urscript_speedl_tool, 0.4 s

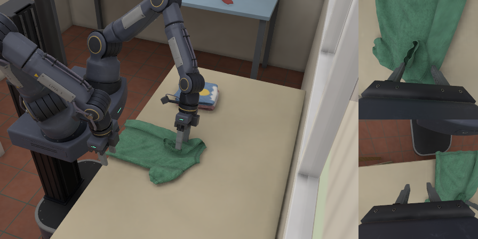R -214 889 844, 3 100 8, 36 -9 93, 44. L 26 964 987, -13 93 -34, 34 36 87, 70. Base. Camera 996, 1 65 76, 100 -2 0

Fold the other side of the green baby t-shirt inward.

speedl(in_tool([0.000, -0.001, 0.000, 0.00, 0.00, 0.00]), a=5) # right
rq_move(153) # right
speedl(in_tool([-0.002, -0.015, 0.020, -0.48, 0.00, 0.00]), a=5) # left
rq_move(69) # left
set_base([0.000, 0.000, 0.000])
